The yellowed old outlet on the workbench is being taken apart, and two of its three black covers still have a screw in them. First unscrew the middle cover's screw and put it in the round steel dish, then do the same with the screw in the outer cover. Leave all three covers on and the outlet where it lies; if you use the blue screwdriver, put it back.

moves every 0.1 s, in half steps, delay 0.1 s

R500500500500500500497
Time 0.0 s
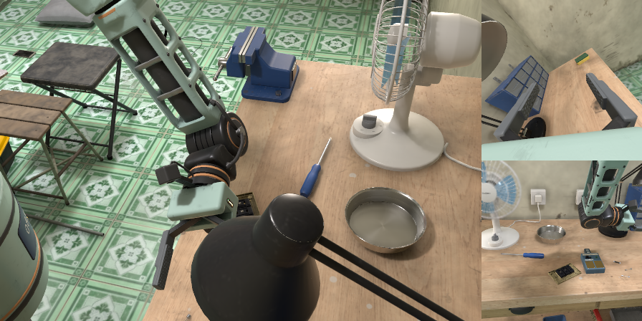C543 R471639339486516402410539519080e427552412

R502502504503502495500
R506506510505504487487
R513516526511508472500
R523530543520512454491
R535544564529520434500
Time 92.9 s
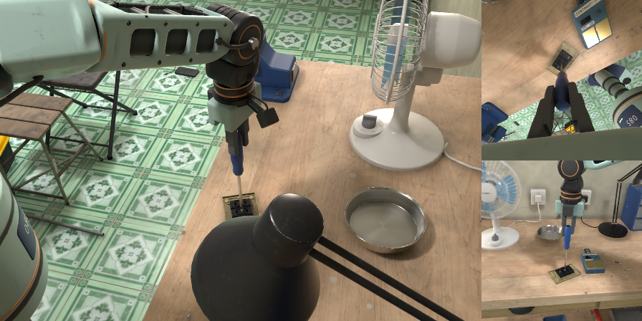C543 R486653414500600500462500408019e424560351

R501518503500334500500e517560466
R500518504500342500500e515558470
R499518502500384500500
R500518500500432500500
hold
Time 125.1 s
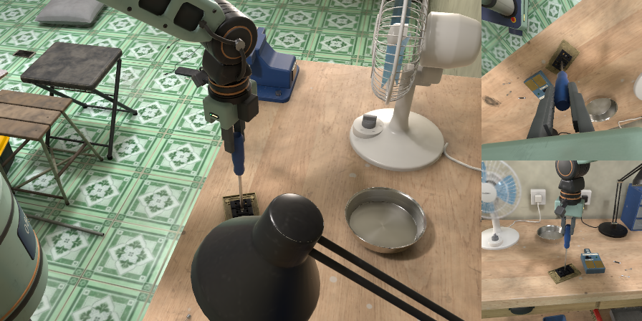C543 R484652415501600500539500592019e415538379

R500516493499334502500e517536434
R501516491501334503500
R502516492501334503500
R502516492501332503500
R503516495500332500500e521548436
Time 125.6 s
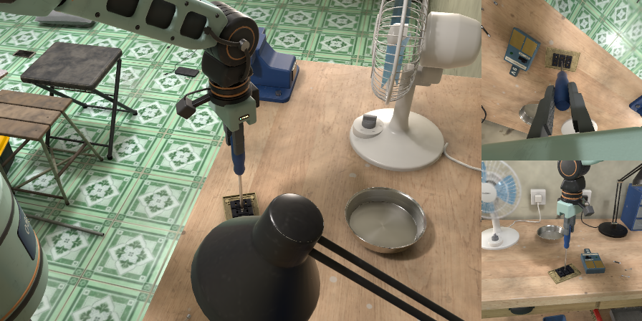C543 R485652413500600500434500575019e418544367

R505516496500332500500e521554436
R505516496500334500500e522558439
R506516497500334500500e521560443
R505516499500334500500e521560447
R504516500500334500500e521560452
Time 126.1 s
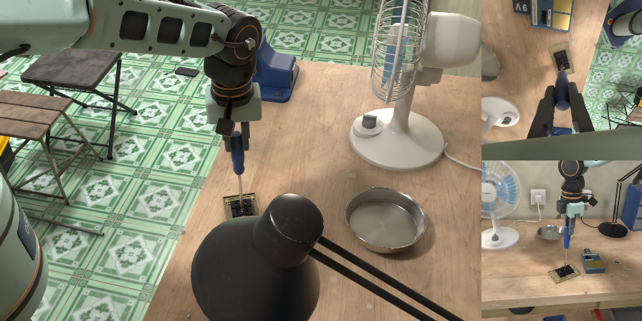C543 R486652413500600500401500483019e420552358

R505516503500334500500e521562455
R505516503501334503500e521562459
R502516504501334503500e521562464
R502516504502334501500e518562464
R500516504502334501500e516560468
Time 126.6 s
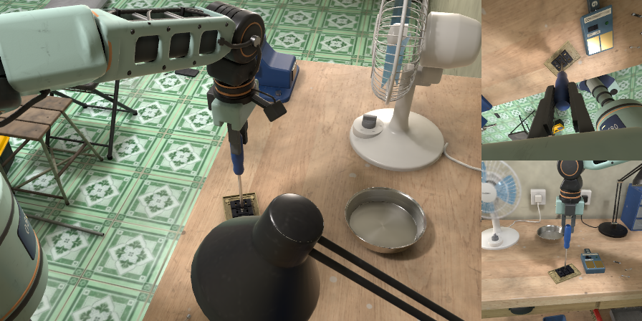C543 R487652414500600500472500404019e424562350

R498516503500340500500e514556471
R498516503500382500500e512544479
hold
hold
hold
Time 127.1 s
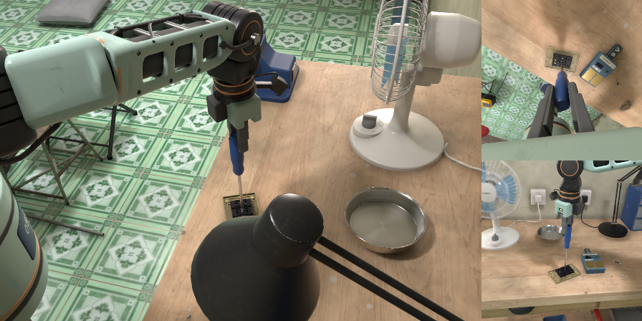C543 R486652415500600500552500415019e426570346

hold
hold
R501516498500514500500
R501516498500526500500
R501508498500526500500
R501500498500518500500
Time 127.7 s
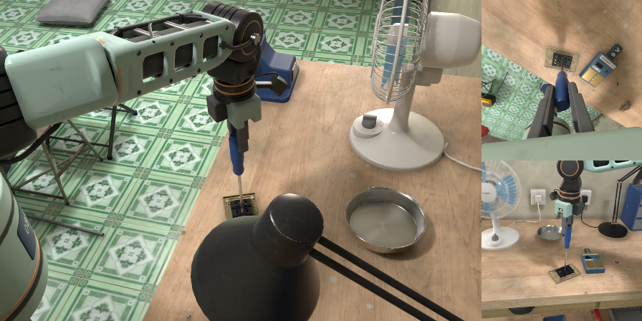C543 R486652415500600500547500412019e426570346

R501494498
R499490497500512500500
R499488497500550500500
R499492497500596500500e490470513
R500496496500634500500e488460521
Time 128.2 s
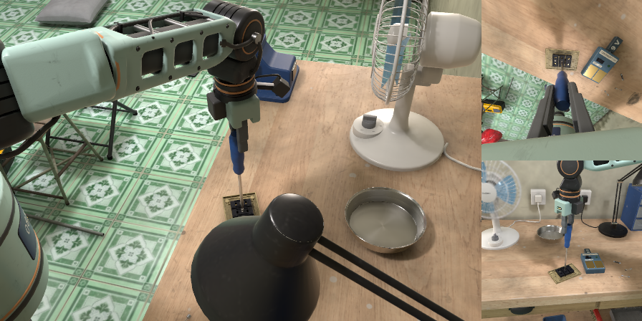C543 R487651414500600500537500407019e425568346

R499498495500652500500
R498498492500658500500e483448529
R496498495500658500500
R495498497500660500500e485450535
R495498497500660500500
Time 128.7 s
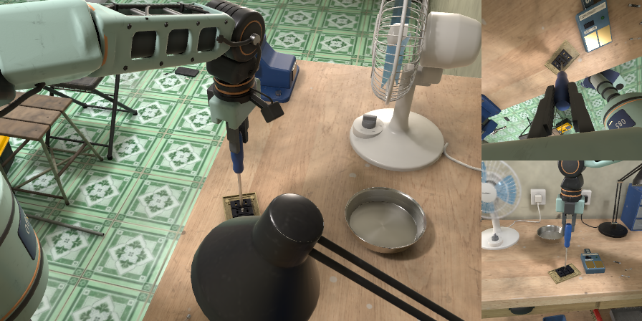C543 R486651413500600500443500418019e423559352

R495498497500660500500
R495498497500660500500e483450546
R494498499498660499500
R493498500498660499500e483456550
R494498503500660500500
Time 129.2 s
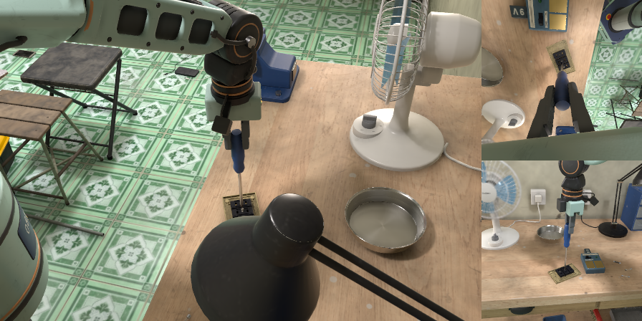C543 R485651413500600500403500524019e419547362

R493498505500660500500
R495498504500660500500
R497498505500660500500e487466559
R499498506500660500500
R500498504500660500500
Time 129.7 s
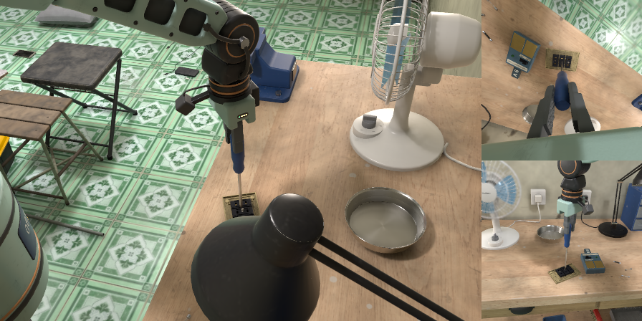C543 R484651414500600500466500594019e416541372

R501498505500660500500e490478557
R503496506498660499500
R504498505498660499500
R505498503498660499500e492486553
R503498502500660500500
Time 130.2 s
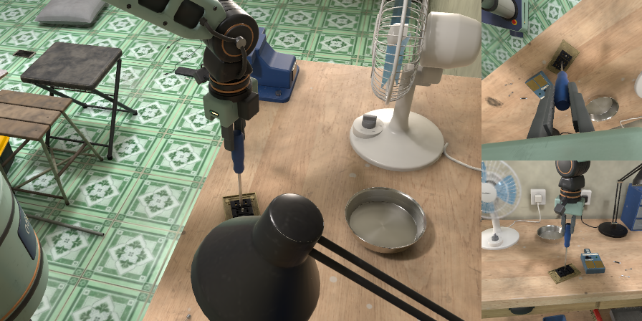C543 R485651415500600500568500573019e414536384

R504498500500660500500
R505498499500660500500
R505498499498652499500
R504500500498612499500e496498535
R503502499
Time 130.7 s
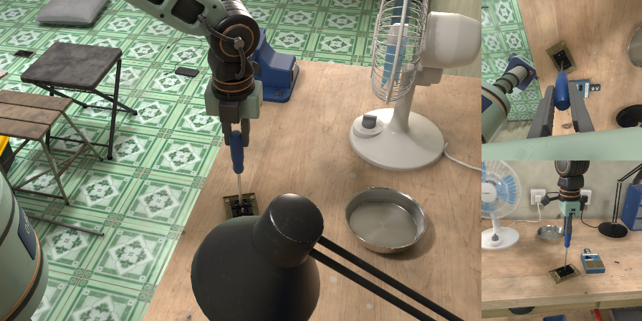C543 R486651415500600500596500473019e413535394

R501508498
R500512500
R500512500
hold
hold
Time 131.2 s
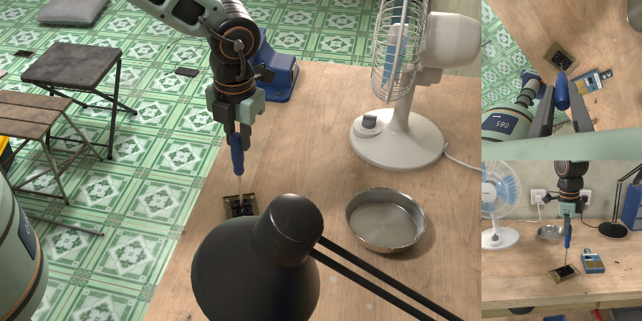C543 R486652415500600500585500448019e413535396

R498512499
R498516499500492500500
R497516501500450500500
R495516501500402500500
R493516500502362501500
R492516498502342501500e512512440
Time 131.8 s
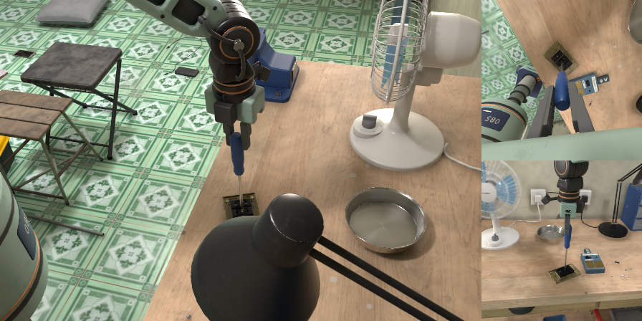C543 R486652415500600499594500465019e413535395

R492516498502336501500e513516434
R493516496502334501500e514518432
R494516494501334503500e515522435
R494516494501332503500e515524435
R497516494501332503500e516528433
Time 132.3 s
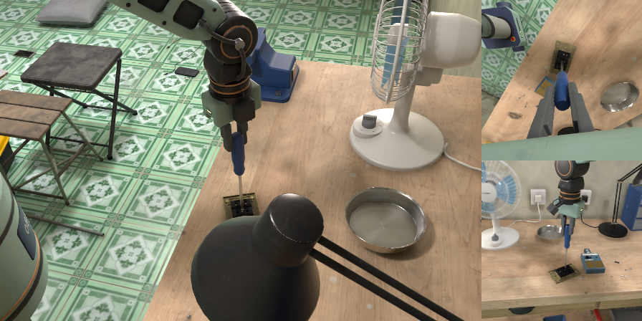C543 R485652415501600500575500566019e415537384

R497516494501332503500e516532433
R498516492501334503500e518536432
R500516493501334503500e518538432
R500516493501334503500e520542433
R501516494501334503500e519548435
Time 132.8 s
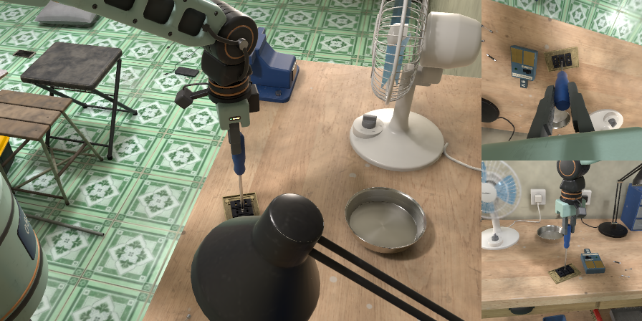C543 R485652414501600500472501596019e417542372

R503516495501334503500e521552436
R503516495501334503500e522556439
R505516496501334503500e522558441
R504516498501334503500e521558443
R505516499500334500500e521560447
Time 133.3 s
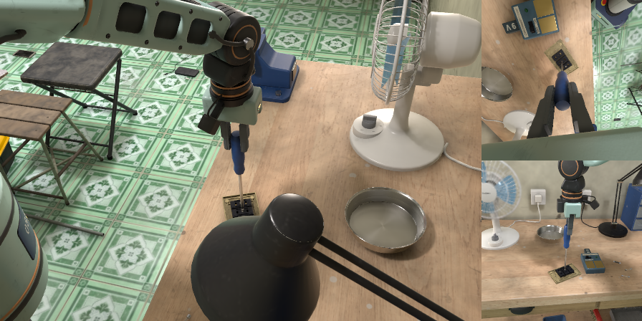C543 R485652413500600500401500517019e420550360

R504516500500334500500e521562452
R504516500499334502500e521564455
R503516502499334502500
R502516504499334502500
R502516504501334503500e517562466
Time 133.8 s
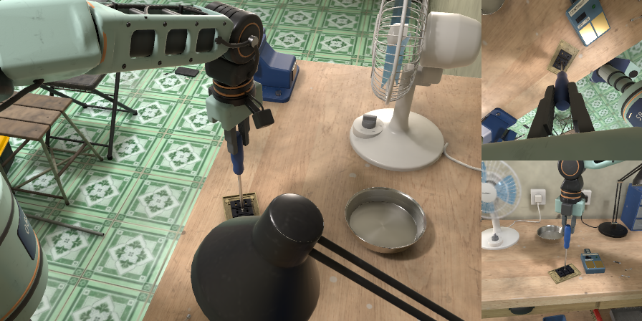C543 R486652414501600500442500418019e423560351

R500516504502334501500e517564466
R500516504502342501500e515560470
R499516502502382501500e511546476
hold
hold
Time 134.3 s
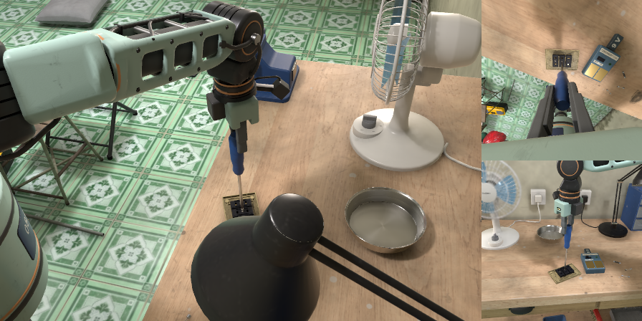C543 R486652415500600500548500412019e426571346

hold
R500516500500496500500
hold
hold
hold
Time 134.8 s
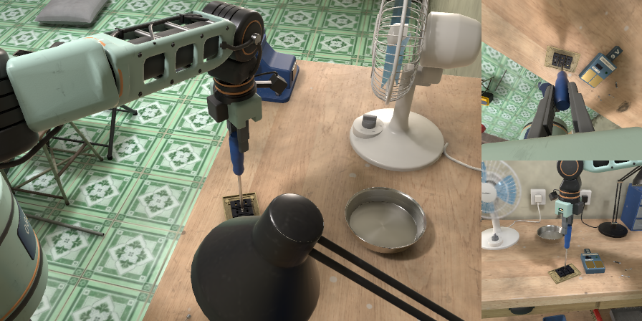C543 R486652415500600500554500416019e426571346

R499504497
R501494498502502501500
R504480500503512499500
R509468505503530499500
R518468513505566499500
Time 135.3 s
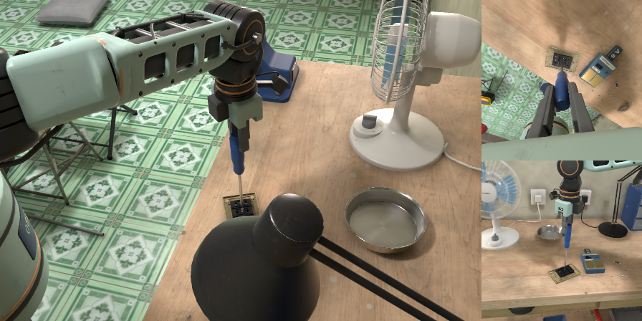C543 R487651415500600500552500414019e426571345

R526480522508602498500e502476524
R536494525512628500500e506480529
R537498528513640501500e507480532
R537502528514644504500e506480534
R538502531516646505500
